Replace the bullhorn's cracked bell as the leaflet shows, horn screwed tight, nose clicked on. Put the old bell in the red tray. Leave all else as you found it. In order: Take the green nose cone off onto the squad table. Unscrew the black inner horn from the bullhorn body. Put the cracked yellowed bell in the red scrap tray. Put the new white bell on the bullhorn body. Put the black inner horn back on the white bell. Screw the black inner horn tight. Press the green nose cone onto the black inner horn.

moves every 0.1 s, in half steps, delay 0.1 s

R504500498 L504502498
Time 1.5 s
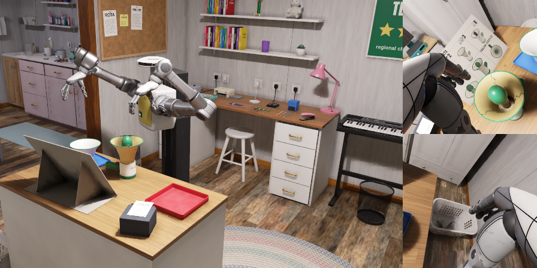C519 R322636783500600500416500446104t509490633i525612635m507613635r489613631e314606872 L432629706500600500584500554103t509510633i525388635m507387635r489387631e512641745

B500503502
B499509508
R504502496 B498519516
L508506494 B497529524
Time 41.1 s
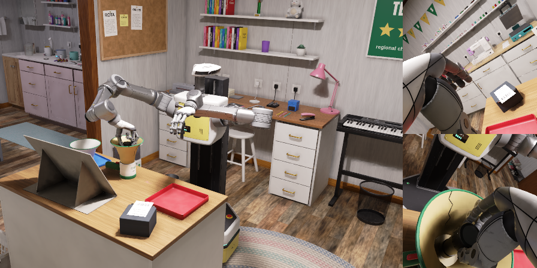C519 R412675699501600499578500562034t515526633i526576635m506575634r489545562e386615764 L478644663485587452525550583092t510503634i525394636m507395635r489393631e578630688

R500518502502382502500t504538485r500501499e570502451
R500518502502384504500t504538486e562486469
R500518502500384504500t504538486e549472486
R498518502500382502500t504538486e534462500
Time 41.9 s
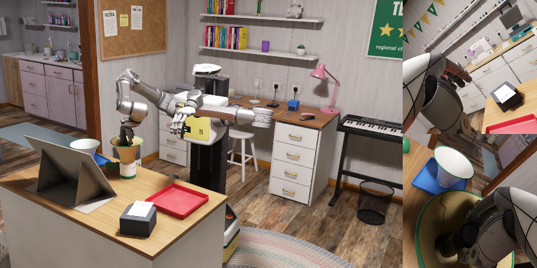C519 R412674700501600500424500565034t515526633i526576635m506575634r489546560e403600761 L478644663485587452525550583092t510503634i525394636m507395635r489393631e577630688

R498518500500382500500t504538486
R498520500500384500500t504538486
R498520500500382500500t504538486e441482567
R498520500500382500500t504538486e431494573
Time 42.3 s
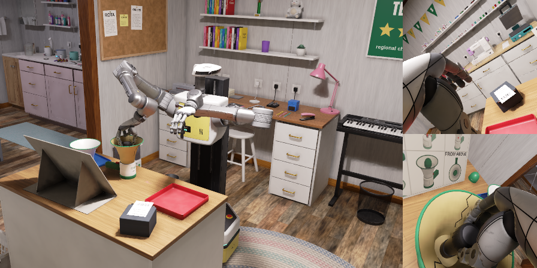C519 R412674700500600500400500498034t515525633i526576635m506575634r489546560e396595770 L478644663485587452525550583092t510503634i525394636m507395635r489393631e577631688

R500520500500382498500t504538486e418512576
R500520500500384498500t504538486e412530576
R500520500500388498500t504538486
R500520500500396498500t504538486
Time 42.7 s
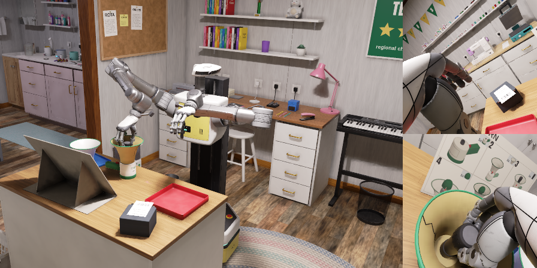C519 R412674700499600501442500418034t514525633i526576634m506575634r489546560e377598790 L478644664485587452526550583092t510503634i525394636m507395635r489393631e577631688

R500520500498416498500t504538486
R500520500498442498500t504538486
R500520500500470498500t504539486
R502520500500488498500t504538486
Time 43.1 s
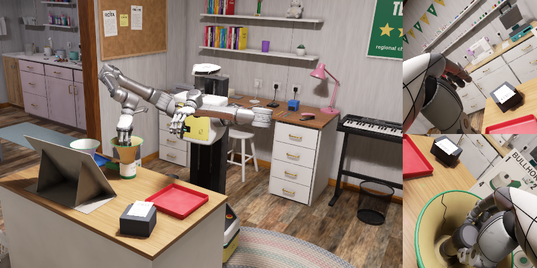C519 R412674700499600500488500401034t514525633i526575634m506575634r489546560e369605796 L478644664485587452526550583092t510503634i525394636m507395635r489393631e577631688

Rt504539486
Rt504539486
R502518500t503530491i498487497m500487496
R502514500t501510498i499495499m500495499
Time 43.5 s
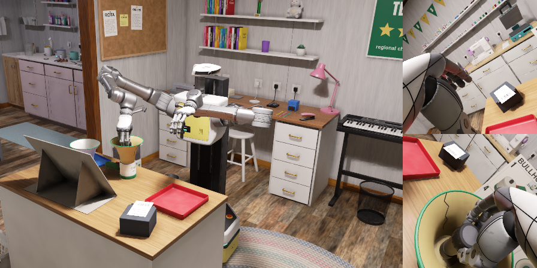C519 R412674700500600500493500400034t514525633i526575634m506575634r489546560e368607797 L478644663485587452526550583092t510503634i525394636m507395635r489393631e577631688

R502508500t500499500i500501500m500500501
R502502500m500501500
R502498502500502500500t500501500i500501500
R502496502500518500500t500501500i500501500m500501500e516478493
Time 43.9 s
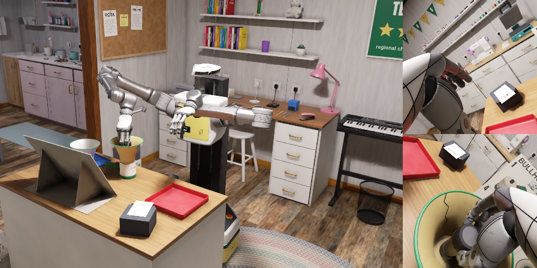C519 R412674699500600500493500400039t514522634i526577635m506576634r489546560e368607797 L478644663485587452526550583092t510503634i525394636m507395635r489393631e578631688

R502498502500538500500t500499500i500503500m500503500
R504498502500568500500t499495499i500506500m500506500r500499503
R504500502500592502500t499495500i500506501r500498506
R502500500500608502500t500497501i500503501m500504501r500497507e585448428
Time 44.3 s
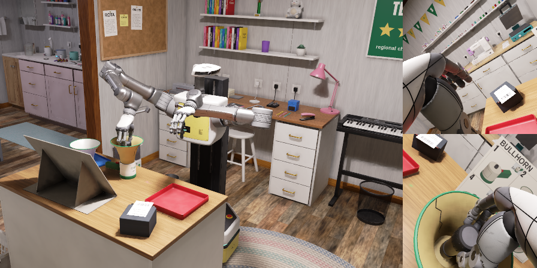C519 R412674700501600500459501409046t513519633i526581635m506581634r489546562e373601794 L478644663485587452526550583092t510503634i525394636m507395635r489393631e578630688

R502500500500614502500t500500501r500499506
R502500502502616504500r500500504
R500502502502616504500t500501500r500500503
R500502502502616502500e578510418
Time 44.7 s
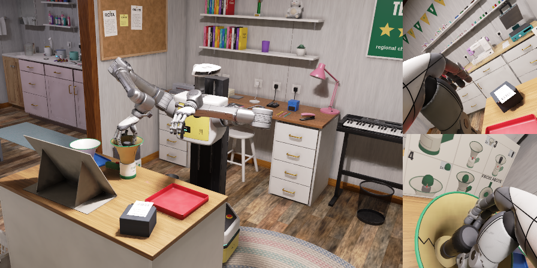C519 R412673700501600500406501466050t513517634i526583636m506583635r489544570e389593779 L478644663485587452525550583092t510503634i525394636m507395635r489393631e577630688

R500502502502616502500
R502502502502616502500
R502502502502616500500
R500504504502616500500
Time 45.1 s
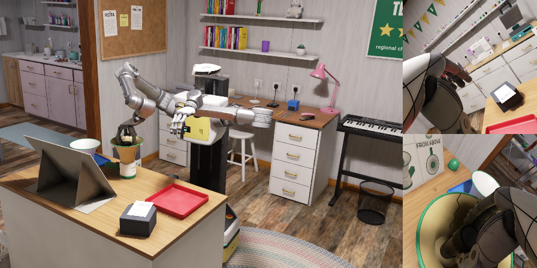C519 R412673699500600500412500547050t513518634i526583636m506583635r489543571e402597764 L478644663485587452525550583092t510503634i525394636m507395635r489393631e577630688

R498504504502616500500e512556457
R500502502500616500500
R500502502500616500500
R498504504500616498500e470544493
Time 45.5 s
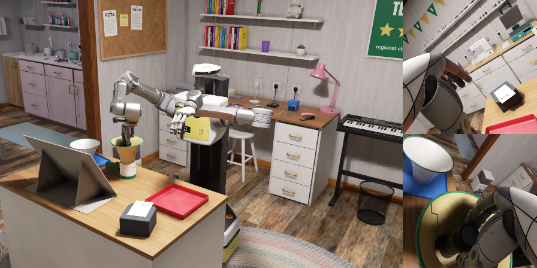C519 R412673699499600500485500599050t513518634i526583636m506583635r489543571e403610755 L478644663485587452525550583092t510503634i525394636m507395635r489393631e578630688

R498504504500616498500
R498500504500616498500
R498500504500616498500
R498502504498618498500
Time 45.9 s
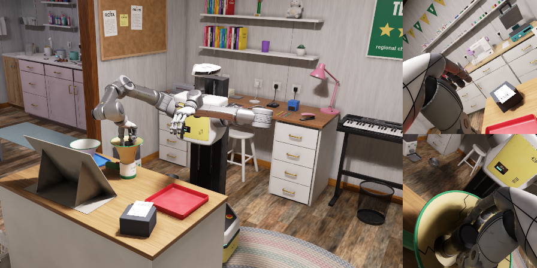C519 R412673699499600500554500584050t513518634i526583636m506583635r489543571e396613757 L478644663485587452525550583092t510503634i525394636m507395635r489393631e578630688

R500502504498616496500e431478573
R500498504498612496500
R500498504498606498500
R500500504498584498500
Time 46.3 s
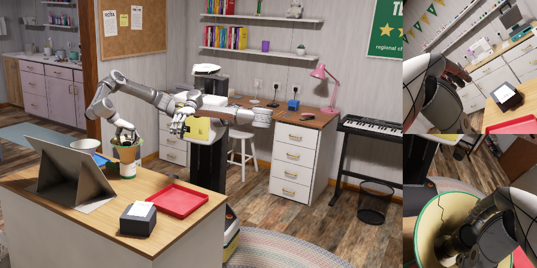C519 R412674699499600501598501519050t513518634i526583636m506583635r489543571e382609772 L478644663485587452526550583092t510503634i525394636m507395635r489393631e578630688

R500500502496558496500e466496550
R500500500496530498500
R498500502498512498500
hold
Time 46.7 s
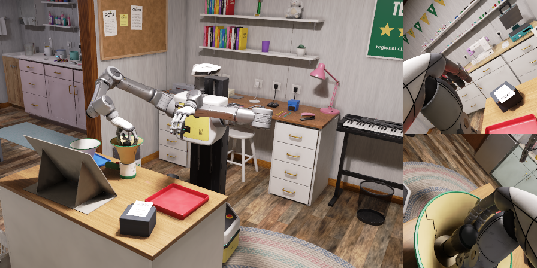C519 R412673700500600500599500483050t513518634i526583636m506583635r489543571e375606783 L478644663485587452526550583092t510503634i525394636m507395635r489393631e578630688

hold
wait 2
R502502500
R502500500
hold
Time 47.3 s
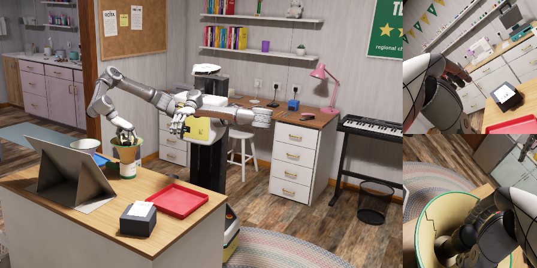C519 R412673699500600500598500483050t513518634i526583636m506583635r489543571e375606783 L478644663485587452526550583092t510503634i525394636m507395635r489393631e578630688

hold
hold
R500502502t501504500i500496500m501496500
R500504502t501507500i500493500m501493500
Rt502510500i500490500m500491500
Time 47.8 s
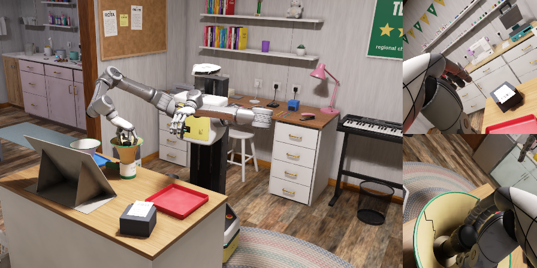C519 R412673699500600500598500483045t513520634i526581636m507581635r489543571e375606783 L478644663485587452526550583092t510503634i525394636m507395635r489393631e578630688

R502504504t502511500i500494500m500495500
R502504504t500500499i500498500m500499500
R500506502t501515496i499492498m500493497r500500499
R500512502t503530490i498484495m499486494r500500497
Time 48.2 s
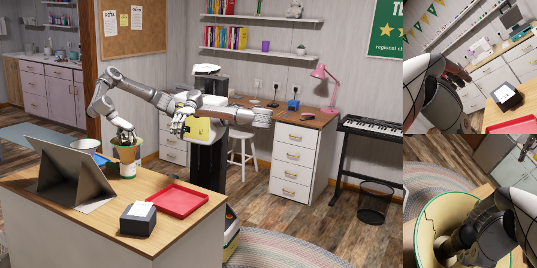C519 R412674699500600500598500483036t514523634i526576636m507575635r489543571e375606783 L478644663485587452525550583092t510503634i525394636m507395635r489393631e578630688

R500516502500496500500t505541484i497479493m499481492
R500518504500480500500t504540485r500500497
R500518504500460500500t504539485m500483494r500500497
R500518502500432502500t504539485r500500497
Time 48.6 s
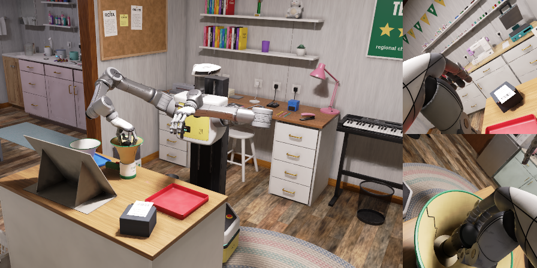C519 R412674699500600499600499492034t514525634i526575635m506574634r489544567e375607782 L478644663485587452525550583092t510503634i525394636m507395635r489393631e578630688

R500518502502408502500t504539485r500501497
R500518502502392502500t504539485m499482493r500501497
R500518502502386502500t504539485r500501497
R500518502502384502500t504539485r500501497e578524420
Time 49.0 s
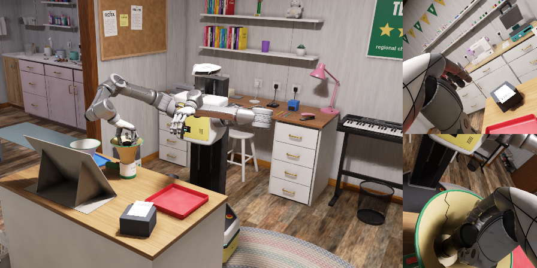C519 R412674699501600498578500562034t515526633i526576635m506575634r489545563e386615764 L478644663485587452525550583092t510503634i525394636m507395635r489393631e577630688

R500518502502384502500t504538485e579510434
R500518502502384504500t504538485r500501499
R500518502500382504500t504538485r500501499
R498518502500382502500t504538485
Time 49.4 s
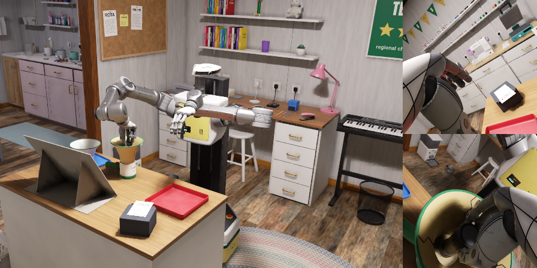C519 R412674700501600499507501600034t515526633i526576635m506575634r489546561e399614755 L478644663485587452525550583092t510503634i525394636m507395635r489393631e577630688

R498518502500384502500t504538485
R498518500500384504500t504539485e525452513
R498518500500382502500t504539485e513448525
R498518500500382502500t504538486e494450536
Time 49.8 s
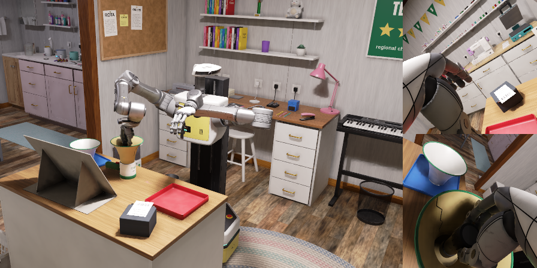C519 R412674700500600500431500572034t515526633i526576635m506575634r489546560e403604759 L478644663485587452525550583092t510503634i525394636m507395635r489393631e577631688

R498518498500382500500t504538486e478458545
R498518498500382500500t504538486e464464552
R498518500500382500500t504538486e449474560
R498518500500382500500t504539485e437484567
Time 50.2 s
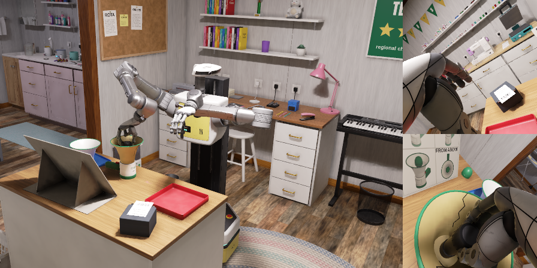C519 R412674700500600501400500497034t515525633i526576635m506575634r489546560e397595770 L478644663485587452525550583092t510503634i525394636m507395635r489393631e577630688

R498518500500384498500t504539485e427500573
R500520500500384498500t504539485e416516576
R500520500500384498500t504539486e412532576
R500520502500388498500t504539486e415546570 L498502500
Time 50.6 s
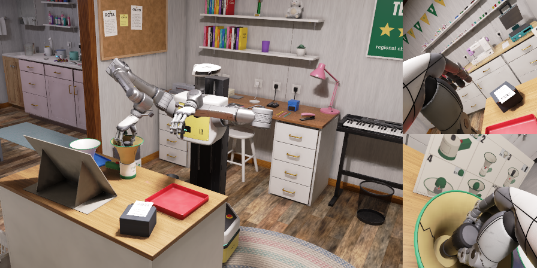C519 R412674700499600501426500432034t515525633i526576635m506574634r489546560e385595782 L478644663485587452526550583092t510503634i525394636m507395635r489393631e577631688

R500520502500394498500t504539485e421556562
R500520500498416498500t504539485
R500518500498442498500t504539485
R502518500500468498500t504539485
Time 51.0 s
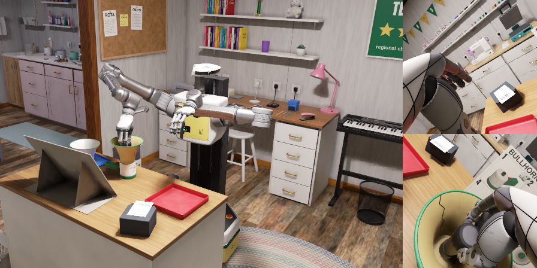C519 R411674700499600500488500401034t514525633i526575635m506574634r489546560e369605796 L477644663485587452526550583092t510503634i525394636m507395635r489393631e577631688

Rt504539485
Rt504539485
Rt504539485
Rt503530491i498485496m500487496
R502512500t501511498i499495499m500495499
R502508500t500499500i500501500m500501500
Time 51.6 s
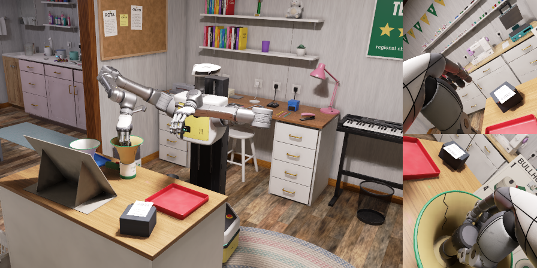C519 R411674700500600500493500400034t514525633i526575635m506574634r489546560e368607797 L478644663485587452526550583092t510503634i525394636m507395635r489393631e577631688

R502502502
R502496502500502500500t500501500i500501500m500501500
R502494502498518500500t500501500i500501500m500501500
R504498502500538500500t500499499i500503500m500503500
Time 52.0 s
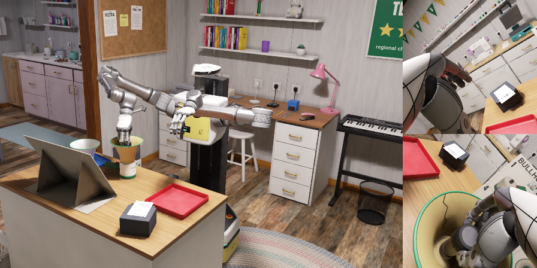C519 R411674699500600500492500400039t514521634i526577635m506575634r489546560e368606797 L478644663485587452526550583092t510503634i525394636m507395635r489393631e578630688

R504500502500568500500t499495499i500507500m500507500r500499503e550450464
R502502502500592502500t499495500i500505500m501506501r500499506
R502500500500608504500t500498501m501504501r500499506
R502500500502614502500r500499506e592462418
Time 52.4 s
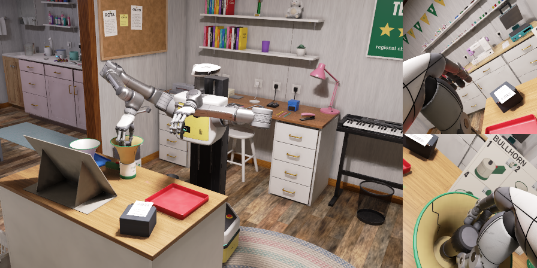C519 R412673700501600500451501413049t513517633i526583635m506581634r489545563e376598791 L478644663485587452525550583092t510503634i525394636m507395635r489393631e577630688

R502500502502616502500m500501500r500499505
R502500502502616504500r500499504
R500500502502618504500i500501500
R500502502502618502500
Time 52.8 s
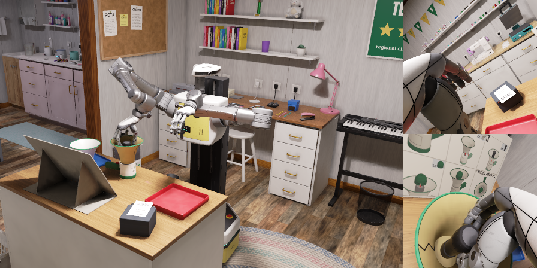C519 R412673699501600500401501486049t513518634i526583635m507583635r489544571e396594771 L478644663485587452525550583092t510503634i525394636m507395635r489393631e577630688

R500502502502616502500e553534430
R500504504502616502500
R502502504500616500500
R500504504500616500500
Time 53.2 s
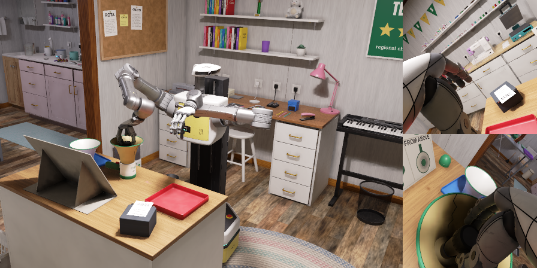C519 R412673699500600500417500556050t513518634i526584635m507583635r489544571e403599761 L478644663485587452525550583092t510503634i525394636m507395635r489393631e577630688

R498502502502616500500e501556468
R498502502502616498500e493548478
R500502502500616498500
R500502504500616498500
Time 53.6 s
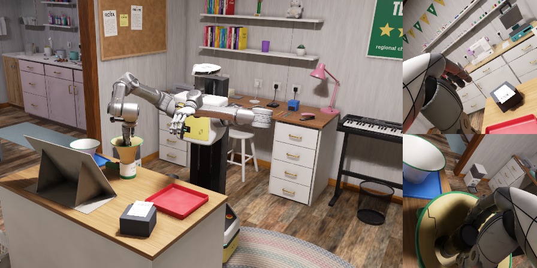C519 R412673699500600500496500600050t513518634i526584635m507583635r489544571e401611755 L478644663485587452525550583092t510503634i525394636m507395635r489393631e578630688

R498502504500616498500e447520524
R496500504500616498500
R498500504498618498500
R500500504498616498500
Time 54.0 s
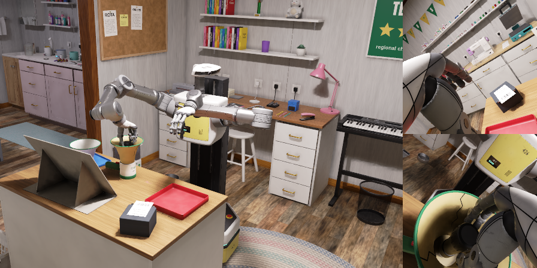C519 R412673699499600500570501571050t513518634i526584635m507583635r489544571e389612763 L478644663485587452526550583092t510503634i525394636m507395635r489393631e578630688

R498500504498612498500
R498500504498604496500
R500498504498582496500
R500498504498560496500
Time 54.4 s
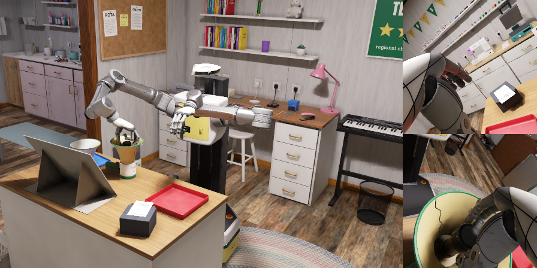C519 R412673699499600501599501511050t513518634i526584635m507583635r489544571e379608776 L478644663485587452526550583092t510503634i525394636m507395635r489393631e578630688

R500500502498532498500
hold
hold
R502502502498500500500t500502500i500499500m500499500
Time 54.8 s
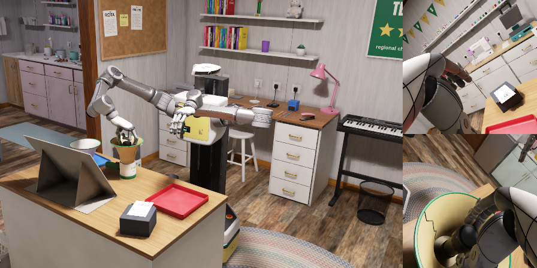C519 R412673700500600500599500483050t513518634i526584635m507583635r489544571e376605783 L478644663485587452526550583092t510503634i525394636m507395635r489393631e578630688

R502504502t501505500i500496500m500495500
Rt501508500i500492500m500492500
R500504502t502510500i500490500m500490500
R500504502t500503500m500497500
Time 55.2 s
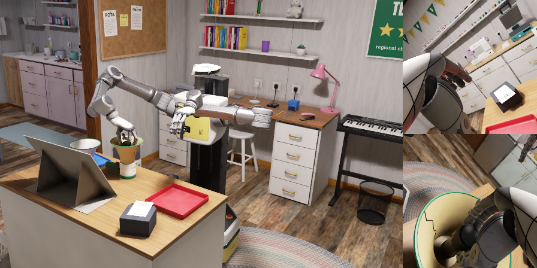C519 R412673699500600500599500483041t514522634i526579635m507578635r489544571e376605783 L478644663485587452526550583092t510503634i525394636m507395635r489393631e578630688

R500506502t500510498i499498500m500498499r500500499
R500512502t502526493i498491498m500491496r500500497
R500518502500498500500t504539485i498484495m500484493
R502518502500482500500t504538486i498483495r500500497
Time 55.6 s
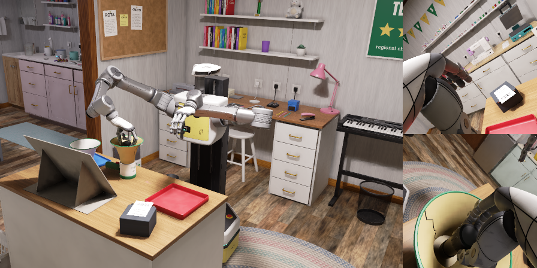C519 R412674699500600499599500483035t514525634i526576635m507575634r489544569e375606783 L478644663485587452526550583092t510503634i525394636m507395635r489393631e578630688

R502518502500460500500t504540485i497480494m499481494r500500497
R502518502502432500500t504539485r500500497
R502518502502408500500t504540485r500501497
R502518502502392502500t504540485m500482493r500501497
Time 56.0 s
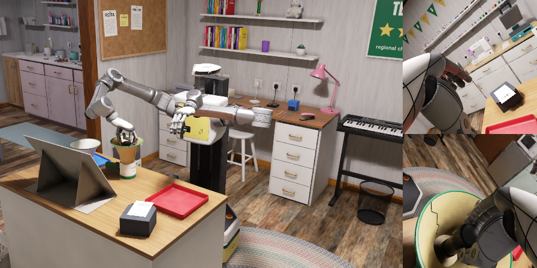C519 R412674699500600499600500509034t514525634i525576635m506575634r489544566e378609777 L478644663485587452525550583092t510503634i525394636m507395635r489393631e577630688

R502518502502386502500t504540485r500501497
R500518502502384502500t504540485r500501497
R500518502502382502500t504540485e577514434
R500518502502384504500t504540485r500501498e572496451
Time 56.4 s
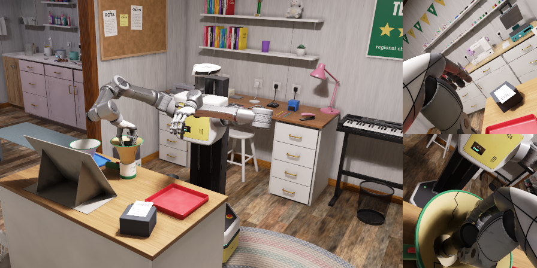C519 R412674699501600499563500577034t514526634i525576635m506575634r489545562e390616761 L478644663485587452525550583092t510503634i525394636m507395635r489393631e577630688

R500518502502384504500t504540484r500501499e564482469
R500518502502384502500t504540484e551472484
R498518500500382502500t504540484
R498518500500382502500t504539484
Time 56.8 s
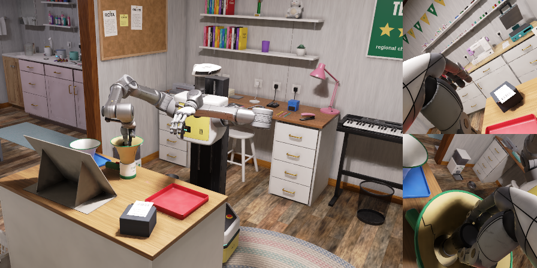C519 R412674700501600500486500599034t515526634i525576635m506575634r489546560e401611755 L478644663485587452525550583092t510503634i525394636m507395635r489393631e577630688

R498518500500382502500t504539485
R498518500500384502500t504539485e494452536
R498518500500384500500t504539485e480454547
R498518500500382500500t504539485e463462554
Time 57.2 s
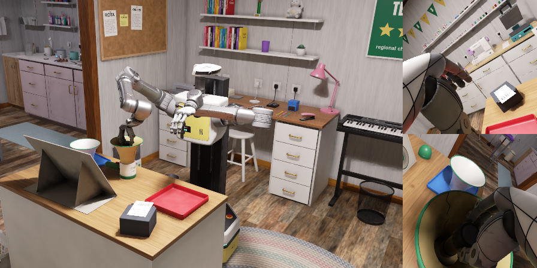C519 R412674700500600501412500548034t515526634i525577635m506575634r489546560e402598763 L478644663485587452525550583092t510503634i525394636m507395635r489393631e577631688

R498518500500382500500t504539485e449472562
R498518498498384500500t504539485e437484567
R498520500500382498500t504539485e425498573
R498520500500382498500t504539485e416514576
